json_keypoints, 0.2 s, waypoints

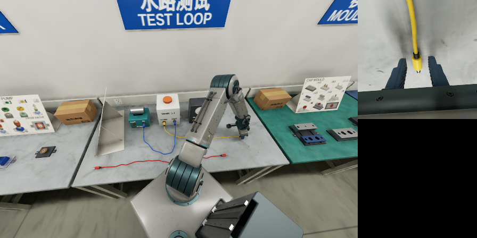R 25 -587 25, -24 -25 -94, 73 -69 0, 35. Base. Head -42 50. Camera -19 98 805, 48 -43 -77, -67 -74 0
{"arm": {"points": [53.6, -557.2, 137.6, 4.9, -568.2, 25.0, 45.3, -606.3, 24.9]}, "base": [0.0, 0.0, 0.000], "head": [-0.733, 0.871]}

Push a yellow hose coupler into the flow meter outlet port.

{"arm": {"points": [52.1, -558.7, 130.2, 3.5, -569.9, 17.6, 43.9, -607.9, 17.6]}, "head": [-0.730, 0.871]}
